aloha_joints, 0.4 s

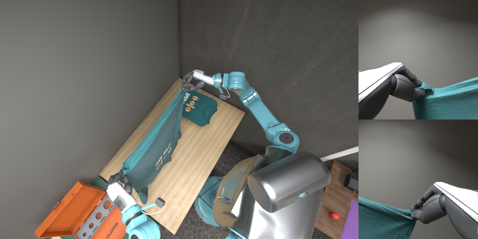R joints 69 40 -21 116 50 -77 55, 527 -190 720, 53 52 -67, 82 -10 57, 0, tips 12 35 125, 21 47 124, 2 52 125. L joints 137 72 -109 118 64 -40 78, 512 251 721, 57 -48 -67, -81 -16 -57, 0, tips 15 -40 125, 22 -51 126, 4 -45 125. Torso joints 500. Base. Camera 279 205 1385, 25 -34 -91, -83 -55 -2
[2.388, 1.248, -1.894, 2.058, 1.114, -0.699, 1.367, 0.00, 0.015, -0.040, 0.125, 0.022, -0.051, 0.126, 0.004, -0.045, 0.125, 1.198, 0.704, -0.370, 2.022, 0.867, -1.348, 0.953, 0.00, 0.012, 0.035, 0.125, 0.021, 0.047, 0.124, 0.002, 0.052, 0.125, 0.500, 0.000, 0.000, 0.000]

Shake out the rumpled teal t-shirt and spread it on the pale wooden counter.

[2.389, 1.249, -1.894, 2.057, 1.116, -0.699, 1.364, 0.00, 0.021, -0.082, 0.099, 0.018, -0.022, 0.109, 0.005, -0.033, 0.117, 1.199, 0.705, -0.369, 2.022, 0.868, -1.348, 0.951, 0.00, 0.021, 0.079, 0.100, 0.018, 0.021, 0.109, 0.005, 0.037, 0.117, 0.500, 0.000, 0.000, 0.000]
